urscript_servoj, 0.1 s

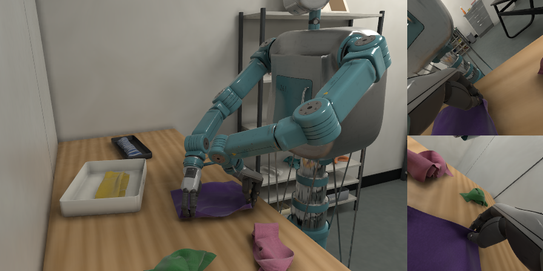R joints 56 -5 -74 41 61 -28 -15, 552 100 30, 9 12 -99, 59 79 15, 0, tips 16 41 123, 22 56 125, 4 56 125. L joints 65 22 -93 73 100 -87 -121, 358 127 35, 0 0 -100, 99 16 0, 0, tips 13 -43 124, 21 -48 125, 3 -45 124. Torso joints 366. Base. Camera 839 913 532, -36 -89 -29, -92 38 -2
servoj([0.9789, -0.0821, -1.2833, 0.7146, 1.0711, -0.4836, -0.2623]) # right
rq_move(255) # right
set_thumb([0.016, 0.041, 0.123]) # right
set_index([0.022, 0.056, 0.125]) # right
set_middle([0.004, 0.056, 0.125]) # right
servoj([1.1306, 0.3849, -1.6217, 1.2791, 1.7387, -1.5224, -2.1203]) # left
rq_move(255) # left
set_thumb([0.013, -0.043, 0.124]) # left
set_index([0.021, -0.048, 0.125]) # left
set_middle([0.003, -0.045, 0.124]) # left
set_torso([0.366])
set_base([0.000, 0.000, 0.0000])

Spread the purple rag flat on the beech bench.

servoj([1.0079, -0.1440, -1.3065, 0.5988, 1.1594, -0.4624, -0.3227]) # right
set_thumb([0.018, 0.063, 0.113]) # right
set_index([0.020, 0.040, 0.118]) # right
set_middle([0.004, 0.048, 0.121]) # right
servoj([1.1335, 0.3931, -1.6234, 1.2596, 1.7383, -1.5332, -2.1563]) # left
set_thumb([0.018, -0.068, 0.113]) # left
set_index([0.019, -0.029, 0.116]) # left
set_middle([0.005, -0.039, 0.120]) # left
